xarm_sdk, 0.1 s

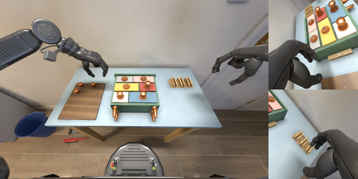R 381 -344 230, 0 0 -100, 94 33 0, 55, tips 15 12 125, 24 81 125, 6 82 125, -10 40 66, -22 39 59. L 472 184 150, 0 0 -100, -22 97 0, 38, tips 16 -20 124, 24 -73 125, 6 -73 125, -10 -40 66, -21 -39 59. Base. Head 0 46. Camera 132 0 470, 60 0 -80, 0 -100 0
right.set_servo_cartesian([380.9, -344.3, 230.1, -179.8, 0.0, 109.3])
right.set_gripper_position(483)
right.move_thumb(14.7, 11.7, 124.5)
right.move_index(23.8, 81.0, 125.3)
right.move_middle(6.1, 81.5, 125.4)
right.move_ring(-10.0, 39.9, 66.1)
right.move_little(-21.6, 38.7, 59.4)
left.set_servo_cartesian([471.8, 184.0, 150.2, 179.8, 0.2, -167.2])
left.set_gripper_position(336)
left.move_thumb(15.6, -20.3, 124.2)
left.move_index(23.9, -73.4, 124.9)
left.move_middle(5.8, -73.1, 125.4)
left.move_ring(-9.7, -40.0, 65.8)
left.move_little(-21.2, -38.8, 59.3)
base.move(0.0, 0.0, 0.0)
head.move(0.1, 45.9)

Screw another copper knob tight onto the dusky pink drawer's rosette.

right.set_servo_cartesian([380.5, -344.1, 229.8, -179.8, 0.1, 109.3])
right.set_gripper_position(484)
right.move_thumb(14.8, 11.0, 124.5)
right.move_index(23.8, 80.8, 125.3)
right.move_middle(6.1, 81.6, 125.4)
right.move_ring(-10.0, 39.8, 66.1)
right.move_little(-21.2, 39.2, 59.1)
left.set_servo_cartesian([491.1, 227.8, 129.5, 179.8, 0.2, -149.7])
left.set_gripper_position(339)
left.move_thumb(16.2, -19.9, 124.2)
left.move_ring(-9.7, -39.9, 65.8)
left.move_little(-20.7, -38.9, 58.6)
base.move(0.0, 0.1, 0.0)
